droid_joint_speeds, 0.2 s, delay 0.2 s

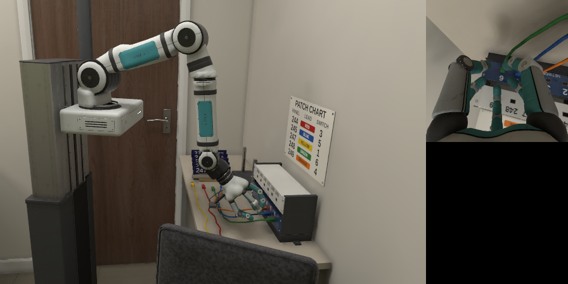R joints 9 60 114 -5 -38 -54, 634 -79 98, 69 -6 -72, 48 78 40, 46, tips 0 -31 146, 29 -9 147, 18 25 146, -18 26 146, -29 -10 146. Torso joints 868. Base. Camera 500 -1167 651, -2 96 -27, 100 4 5

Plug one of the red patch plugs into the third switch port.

[-0.16, -0.01, 0.01, 0.82, 0.10, 0.01, 0.71, 0.000, 0.000, 0.000, 0.000, 0.000, 0.000, 0.000, 0.000, 0.000, 0.000, 0.000, 0.000, 0.000, 0.000, 0.000, 0.000, 0.000, 0.000, 0.00]
